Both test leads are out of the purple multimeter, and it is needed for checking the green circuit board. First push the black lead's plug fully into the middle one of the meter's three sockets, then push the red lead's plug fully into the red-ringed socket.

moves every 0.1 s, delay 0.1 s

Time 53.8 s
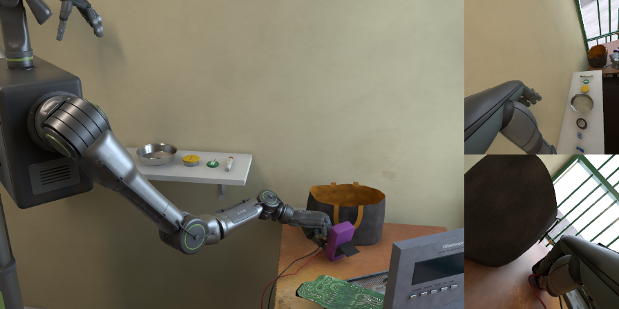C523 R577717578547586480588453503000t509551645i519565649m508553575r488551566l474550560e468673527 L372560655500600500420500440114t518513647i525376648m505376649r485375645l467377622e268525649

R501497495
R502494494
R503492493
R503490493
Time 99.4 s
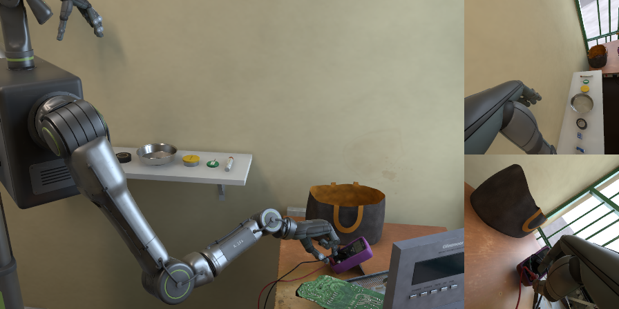C523 R574708553554583489577456547006t518538648i519573649m507552588r489548578l474547571e461684489 L372560655500600500420500440114t518513647i525376648m505376649r485375645l467377622e268525650

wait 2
Rt500503500i500497500
R499500499t500505500i500496500
Ri500496500
Rt500505500i500495500
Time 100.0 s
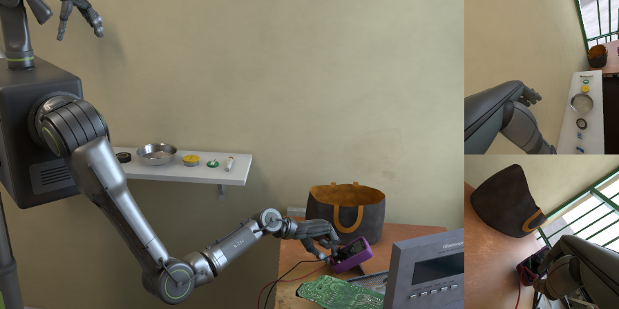C523 R574708553554583489577456547002t518541648i519570649m507552588r489548578l475546571e461684489 L372560655500600500420500440114t518513647i525376648m505376649r485375645l467377622e268525650

Rt500504500i501495500
Rt500504500i501495500
Rt500505500i501495500
Ri500495500
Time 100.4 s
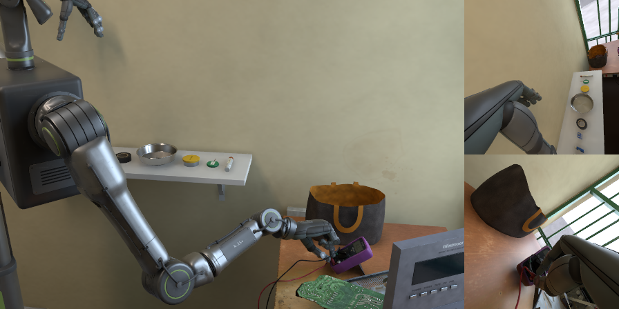C523 R574708553554583489577456547000t518546648i520566649m507552588r489548578l475546571e461684489 L372560655500600500420500440114t518513647i525376648m505376649r485375645l467377622e268525650

Rt499505500i500495500
Rt500505500i500498500
Rt500507500
Rt501506498i501495499
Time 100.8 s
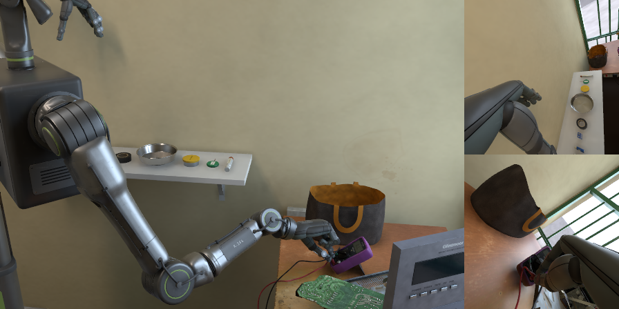C523 R574708553554583489577456547000t518549649i519564650m507552588r489548578l475546571e461684489 L372560655500600500420500440114t518513647i525376648m505376649r485375645l467377622e268525650

Rt501509497i502489497m500500497r500500498l500501498
Rt501509496i502488496m500500496r500500496l500500497
Rt500508497i501491497
Rm500500496r500500497l501500497
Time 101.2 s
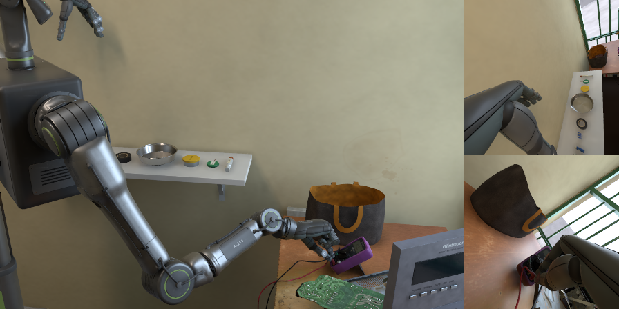C523 R574708553554583489577456547000t518550649i520563650m507552585r489548575l475547568e461684489 L372560655500600500420500440114t518513647i525376648m505376649r485375645l467377622e268525650

Rm500500496r499500497l501501497
Rr499500497
Rm500500497r500501497l500501498
R500500499m500501498r500501498l500501498
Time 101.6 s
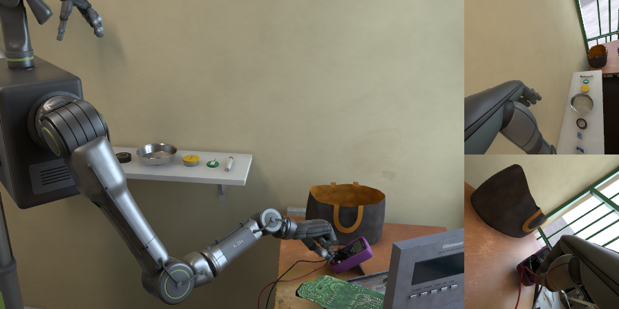C523 R574708553554583489577456547000t517549649i519563650m507552581r488548572l475547565e461684489 L372560655500600500420500440114t518513647i525376648m505376649r485375645l467377622e268525650

R501501499m500501498
R501502499r500501499
R501504499499498500500
R500505499498497500500t501509497i502490497m500500499
R499506499497497500500t501511497i502489497m500500498r499501498l500501499
R499507499497497500500t502509497i502490497
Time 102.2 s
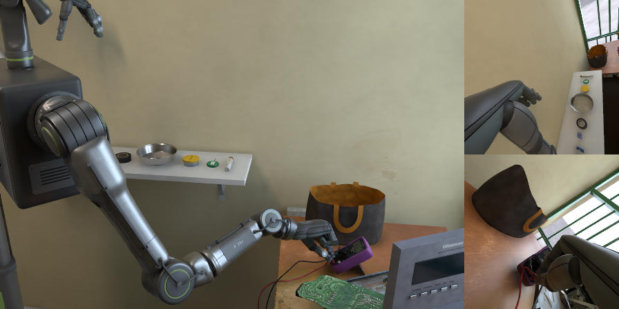C523 R574709553555583489576457549000t517550649i519563650m507553579r489549570l475548564e461684489 L372560655500600500420500440114t518513647i525376648m505376649r485375645l467377622e268525650

R499508499497497501500m501500500r499500500
R500508498498497501500t501510497m500500502r500500501l501499501
Ri501492497
Rr500500501
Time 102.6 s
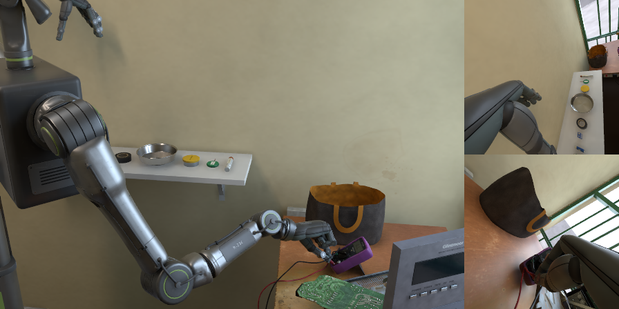C523 R573710553555583488574458552000t517548649i521560649m508553578r488550569l474549563e461684489 L372560655500600500420500440114t518513647i525376648m505376649r485375645l467377622e268525650

Rt502513496i501491497
Rt502511497i501492498m500500499
Rm500499500
hold
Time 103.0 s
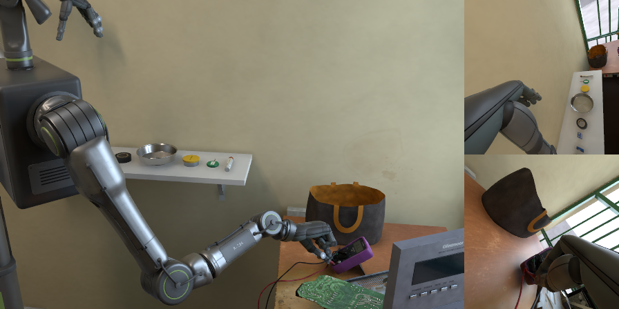C523 R573710553555583489574459553000t516548649i520560649m507553579r488550570l475548564e461684489 L372560655500600500420500440114t518513647i525376648m505376649r485375645l467377622e268525649

Rt502514496i501492497m500500501
Rt502513496
R502503498t502514496l500500501
Rt502515496i501491497
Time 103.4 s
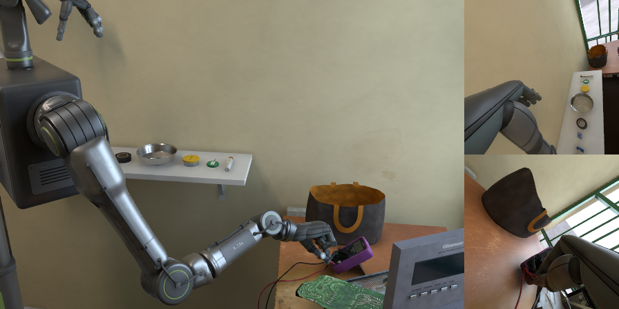C523 R573710553555583489574459553000t516547649i520559649m507552579r488550570l475548564e461684489 L372560655500600500420500440114t518513647i525376648m505376649r485375645l467377622e268525649

R503502499t503516496i502491497m500500499r500500499l500500499
R504502499t503518495i502490496m500500498r500501498
Ri502489496m500500497l501501498
R504502499t502513496i501491497m500500499
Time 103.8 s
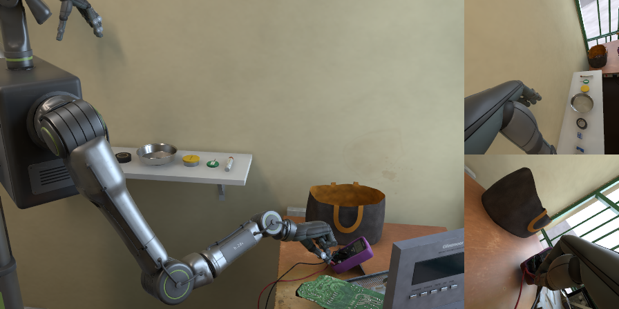C523 R573710553555583488574459553000t516547650i520559649m507553579r488550570l474548564e461684489 L372560655500600500420500440114t518513647i525376648m505376649r485375645l467377622e268525649

R503502499m500500501r500500501l501500501
Rm500500502r500499502
Rm500500502l500499502
Rm500500502
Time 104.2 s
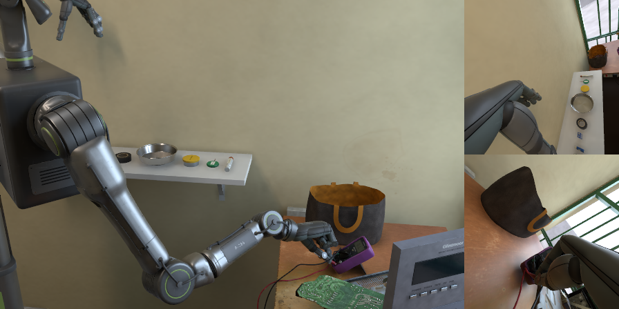C523 R574710554555583488574459553000t516548649i520560649m507553579r488550570l475548564e462684489 L372560655500600500420500440114t518513647i525376648m505376649r485375645l467377622e268525650

Rr500500501
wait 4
R501501499
R501500499
R502499499
hold
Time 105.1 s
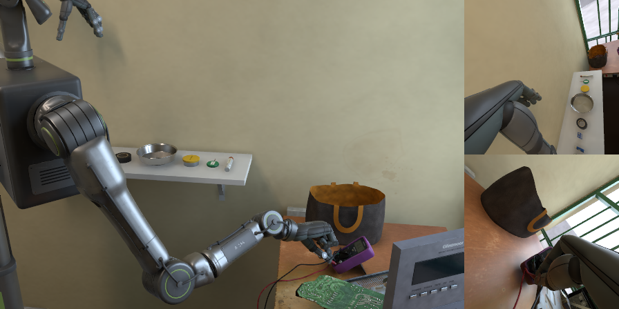C523 R574710554555583488574459553000t516548649i520560649m507553580r488550571l474548565e462684489 L372560655500600500420500440114t518513647i525376648m505376649r485375645l467377622e268525650

R503498499
R504498499
hold
R504499500
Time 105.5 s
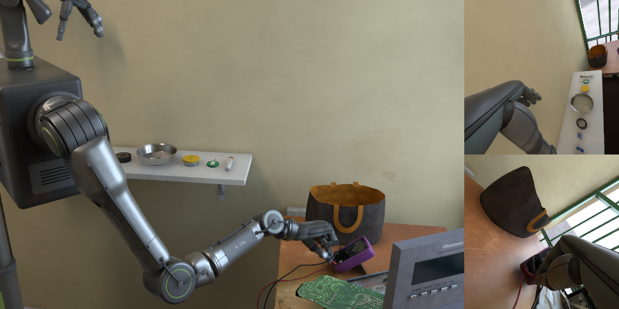C523 R575710554554583488574459553000t516548649i520560649m507553580r488550571l474548565e462684489 L372560655500600500420500440114t518513647i525376648m505376649r485375645l467377622e268525650

hold
R502501499
hold
hold
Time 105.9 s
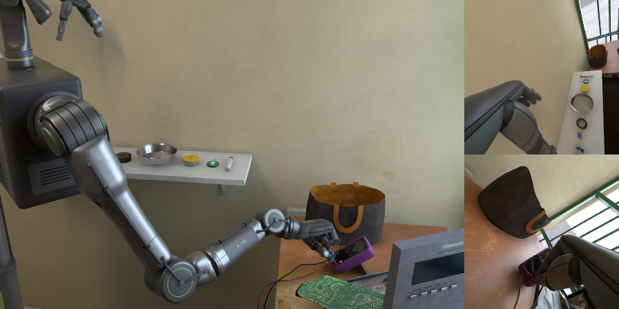C523 R575709554555583488574459553000t516548649i520560649m507553580r488550571l474548565e463683489 L372560655500600500420500440114t518513647i525376648m505376649r485375645l467377622e268525650

R502502499499501501500
R502502499498501503500
R503503500498502504500
R503504499498502505500
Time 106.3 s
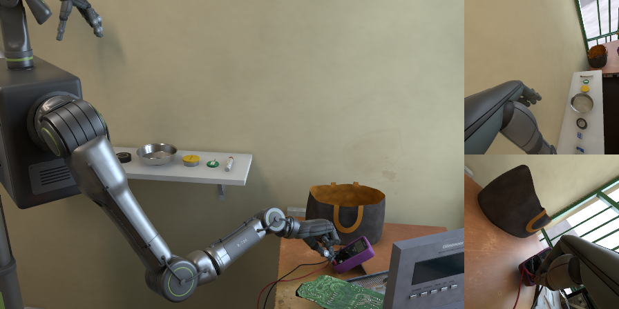C523 R575709554553584487575461553000t515548649i520560649m507553580r488550571l474548565e464683490 L372560655500600500420500440114t518513647i525376648m505376649r485375645l467377622e268525650

R503505499
R503506498
R503507498
hold
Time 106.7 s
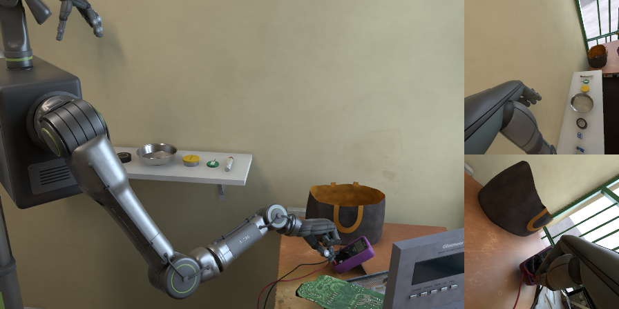C523 R575709554550585485577464552000t515548649i520560649m507553580r488550571l474548565e465682491 L372560655500600500420500440114t518513647i525376648m505376649r485375645l467377622e268525650

hold
hold
hold
R501502498
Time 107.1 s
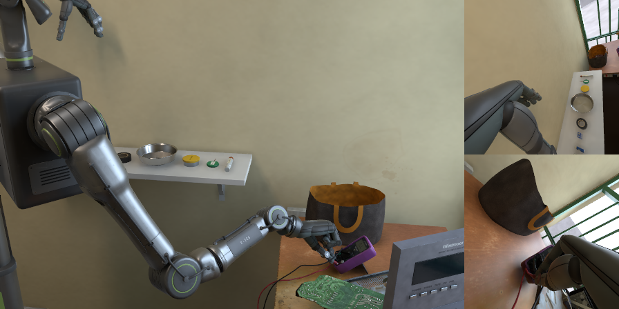C523 R576710554550585485577464552000t515548649i520560649m507553580r488550571l474548565e466682492 L372560655500600500420500440114t518513647i525376648m505376649r485375645l467377622e268525649

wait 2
R501501498
R501500499
R502499499
R503498499
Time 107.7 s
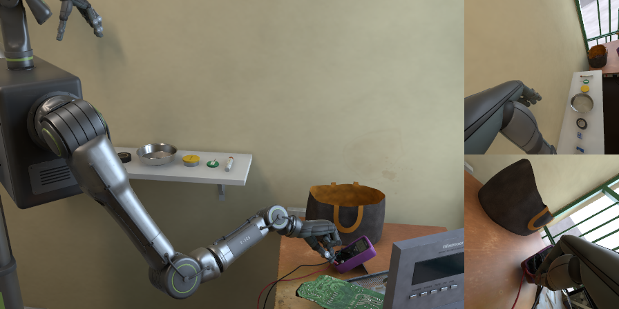C523 R576710554550585485577464552000t515548649i520560649m507553580r488550571l474548565e466682491 L372560655500600500420500440114t518513647i525376648m505376649r485375645l467377622e268525650

R504498499
R504498499
R504498499
R504499498
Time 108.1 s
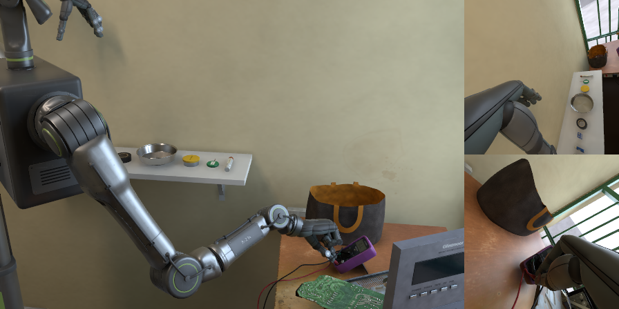C523 R577709554550585485577464552000t515548649i520560649m507553580r488550571l474548565e466682492 L372560655500600500420500440114t518513647i525376648m505376649r485375645l467377622e268525650

R504501498
R504503498
R503505498
R503506498
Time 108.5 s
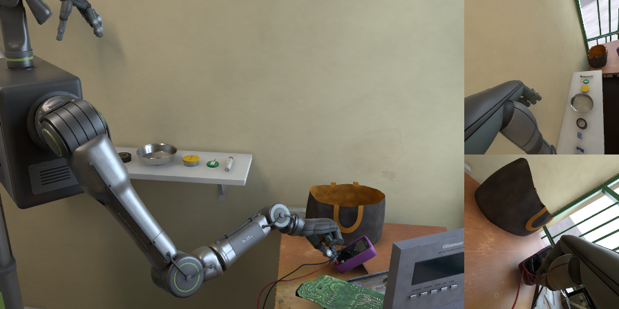C523 R577709554550585485577464552000t515548649i520560649m507553580r488550571l474548565e467681492 L372560655500600500420500440114t518513647i525376648m505376649r485375645l467377622e268525650

hold
R502506498
hold
hold
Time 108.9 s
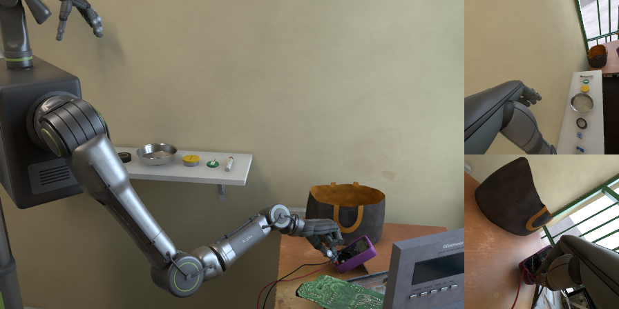C523 R577709554550585485577464552000t514548649i520560649m507553580r488550571l474548565e467681492 L372560655500600500420500440114t518513647i525376648m505376649r485375645l467377622e268525650

R503505499
hold
R504506500
R504507500
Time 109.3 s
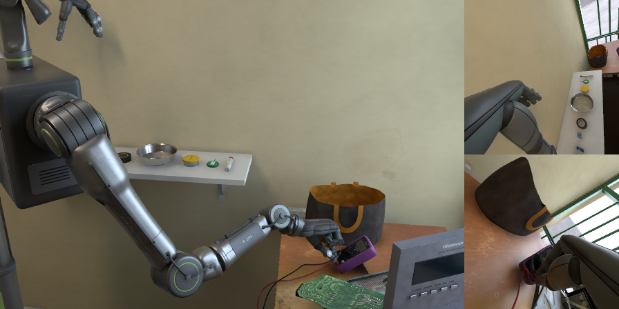C523 R577709554550585485577464552000t514548649i520560649m507553580r488550571l474548565e467681492 L372560655500600500420500440114t518513647i525376648m505376649r485375645l467377622e268525649

R504508500
R504509499
R504509499
hold
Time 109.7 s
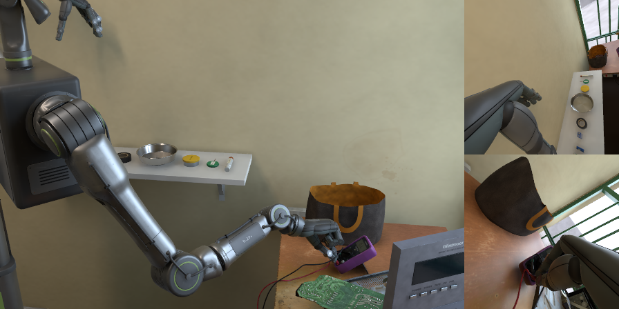C523 R578710554550585484577464552000t512548649i520560649m507553580r488550571l474548565e467681492 L372560655500600500420500440114t518513647i525376648m505376649r485375645l467377622e268524649

hold
hold
R504509500
R505509500
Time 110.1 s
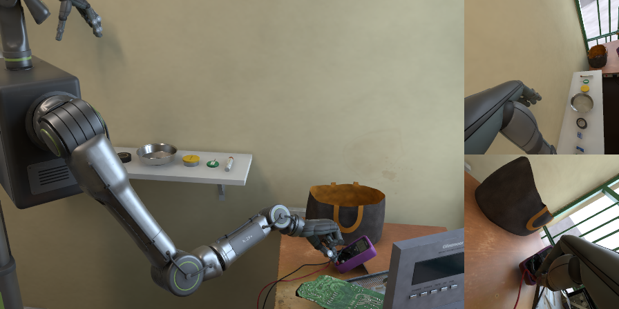C523 R578710554550585484577464552000t512548649i520559649m507553580r488550571l474548565e468681492 L372560655500600500420500440114t518513647i525376648m505376649r485375645l467377622e268524649

R505510501
hold
R505511500
L503499499
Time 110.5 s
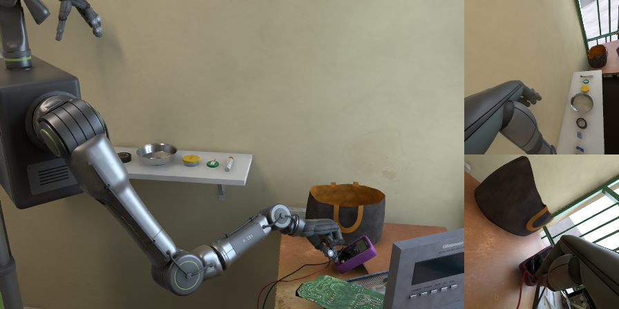C523 R578710555550585484577464552000t509549648i520558649m507553580r488550571l474548565e468681493 L371560655500600500420500440114t518513647i525376648m505376649r485375645l467377622e268524649

R504512499
R504512499
hold
hold
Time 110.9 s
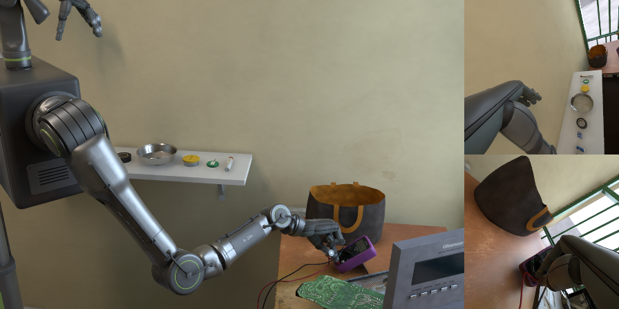C523 R578710555550585484577464552000t508549648i520557648m507553580r488550571l474548565e468681493 L371560655500600500420500440114t518513647i525376648m505376649r485375645l467377622e268524649

R503512500i501494498
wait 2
R503512501
R503513501
hold
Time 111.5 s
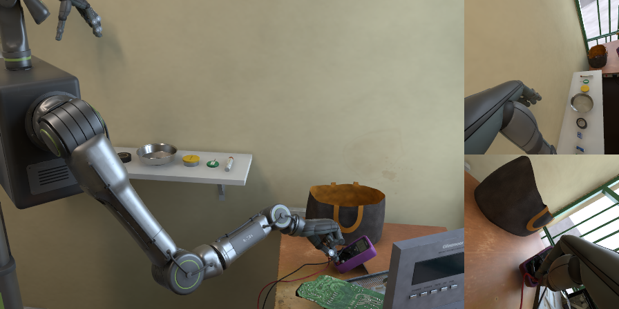C523 R578710555551585484577464552000t508550648i520557648m507553580r488550571l474548565e468681493 L371560655500600500420500440114t518513647i525376648m505376649r485375645l467377622e268524649

R503513500
hold
R504513500
hold
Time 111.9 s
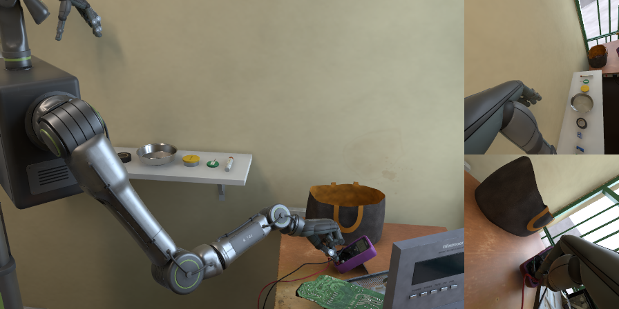C523 R578710555551585484577464552000t507550648i520557648m507553580r488550571l474548565e468681494 L371560655500600500420500440114t518513647i525376648m505376649r485375645l467377622e268524649

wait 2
R503512499
R502511499
R502510500
R501509500
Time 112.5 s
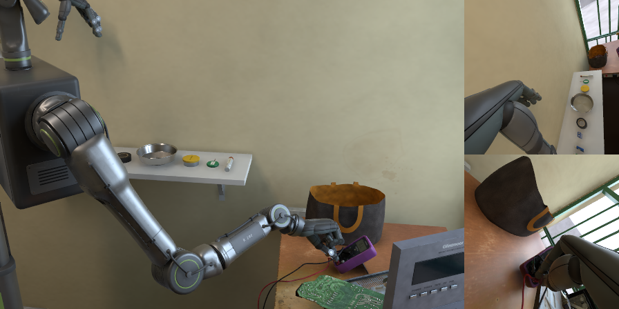C523 R578710555551585484577464552000t506550647i520557648m507553580r488550571l474548565e468681494 L371560655500600500420500440114t518513647i525376648m505376649r485375645l467377622e268524649

hold
R501508500
hold
hold
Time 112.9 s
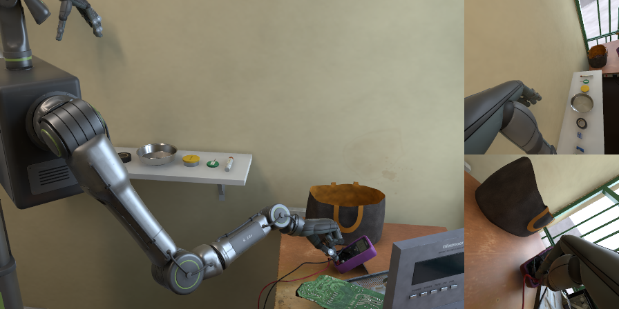C523 R578710556550585484577464552000t507551647i520557648m507553580r488550571l474548565e468681494 L372560655500600500420500440114t518513647i525376648m505376649r485375645l467377622e268524649

hold
R501506498500500501500
R501503497500500500500
R500500497
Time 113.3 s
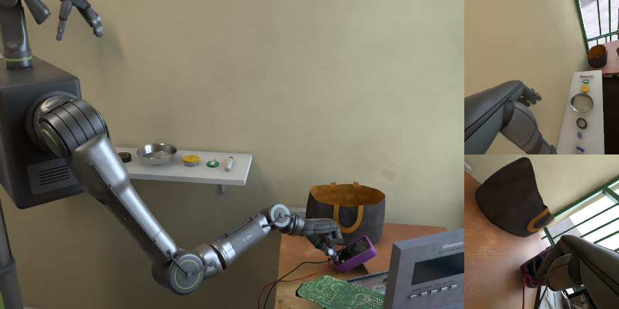C523 R578710556550585484577464552000t507551647i521557648m507553580r488550571l474548565e468681494 L372560655500600500420500440114t518513647i525376648m505376649r485375645l467377622e268524649

R500497497
R499496497501499499500
R497495496502497498500
R496496496502496497500t509504500i500501500m500499502r500499502l501500502
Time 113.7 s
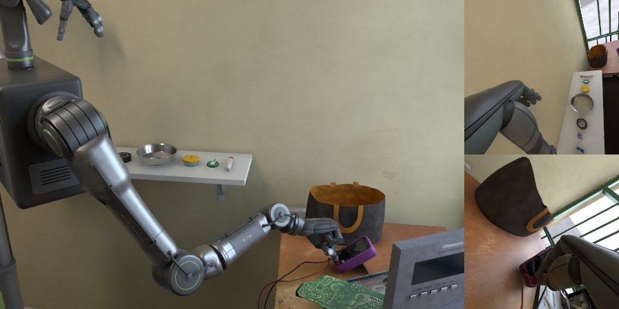C523 R578709555550585484577464552000t509551648i521556648m507553580r488550571l474548565e467681493 L372560655500600500420500440114t518513647i525376648m505376649r485375645l467377622e268525649

R495497495503495497500t509494500i498510501m500499505r500498504l501499504
R495498495503496497500t509488501i497520503m500500507r500499506l501499505
R496500495503496497500t508488500i497516501m500500506r500499505l500499505
Ri499510500m500500503l500500502
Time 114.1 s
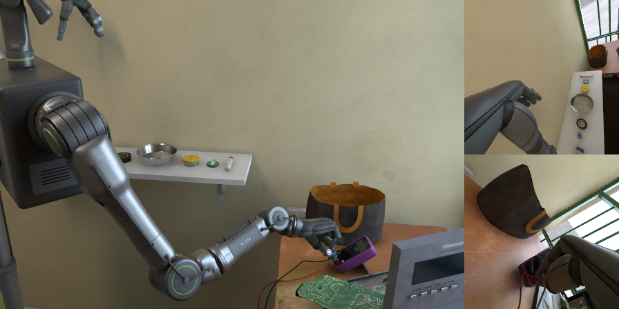C523 R577708554554584488574461555000t514547648i520563649m507552585r488548575l475547568e465682489 L372560655500600500420500440114t518513647i525376648m505376649r485375645l467377622e268525649

R499501497m500500501l500500501
R499500498500499499500i500501500
hold
hold
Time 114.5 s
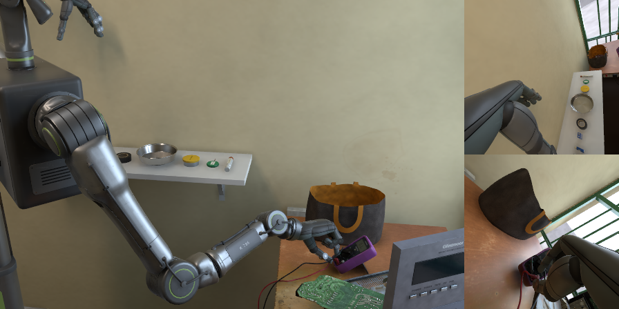C523 R577709554555583491572458556006t518539648i519572649m507552588r488548578l475547571e464683487 L372560655500600500420500440114t518513647i525376648m505376649r485375645l467377622e268525649

hold
hold
hold
R498500496505498499500
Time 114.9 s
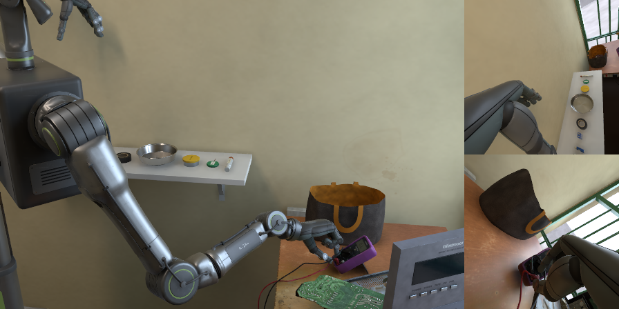C523 R576709554556583491571458556006t518539648i519573649m507552588r488548578l475547571e464683487 L372560655500600500420500440114t518513647i525376648m505376649r485375645l467377622e268525649

R497500493509495497500
R496502489514492496500
R496503488517490495500
R496505487517490495500
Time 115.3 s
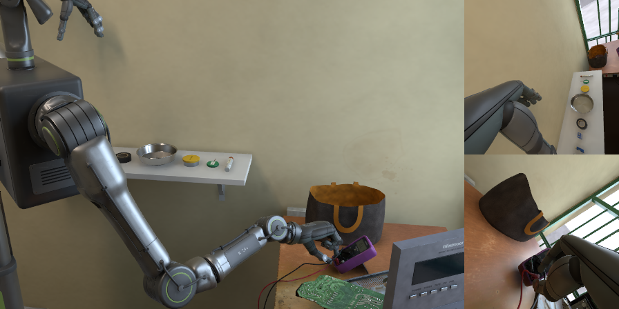C523 R576709553558582499568453556006t518539648i519573649m507552588r488548578l475547571e463683483 L372560655500600500420500440114t518513647i525376648m505376649r485375645l467377622e268525649

R497505489516491495500
R499505492511494497500
R500504495
R501503497
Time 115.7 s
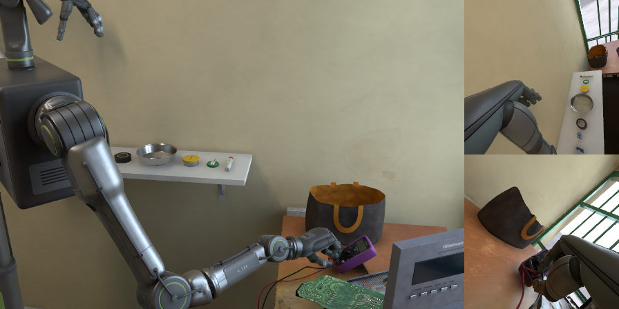C523 R575710550560578518560441553006t518539648i519573649m507552588r488548578l475547571e461683473 L372560655500600500420500440114t518513647i525376648m505376649r485375645l467377622e268525649

R501503498
R500504499
R500505500500500500500
R499505501
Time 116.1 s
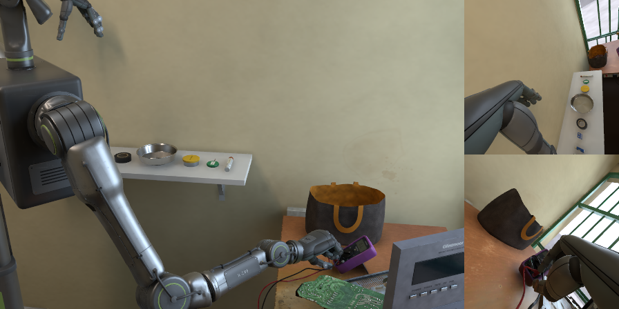C523 R575711550561577521559439552006t518539648i519573649m507552588r488548578l475547571e461683473 L372560655500600500420500440114t518513647i525376648m505376649r485375645l467377622e268525649

R499505501
R499505500
hold
hold
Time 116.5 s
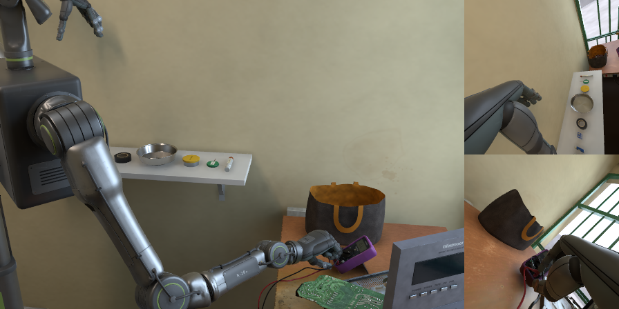C523 R575711551561576521559438552006t518539648i518574649m508552588r488548578l475547571e460683473 L372560655500600500420500440114t518513647i525376648m505376649r485375645l467377622e268525649

hold
R500505499
R500506499i500498499
R500507498
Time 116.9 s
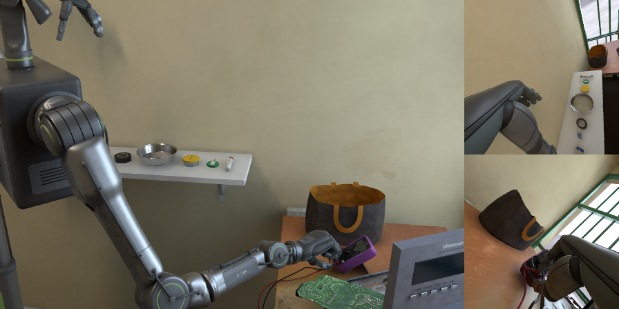C523 R575711551561576521559438552007t518539648i518574650m508552588r488548578l475547571e460683473 L372560655500600500420500440114t518513647i525376648m505376649r485375645l467377622e268525649

R500508498
R501508497
R502509497
R502509497
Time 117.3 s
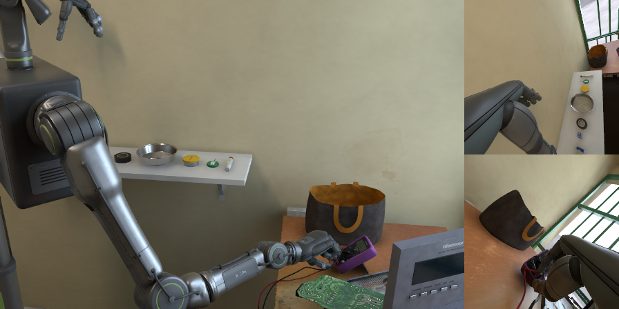C523 R574712551561576522558438552006t518539648i518573648m508552588r488548578l475547571e460683473 L372560655500600500420500440114t518513647i525376648m505376649r485375645l467377622e268525649

Ri500500501
hold
hold
Ri499500501
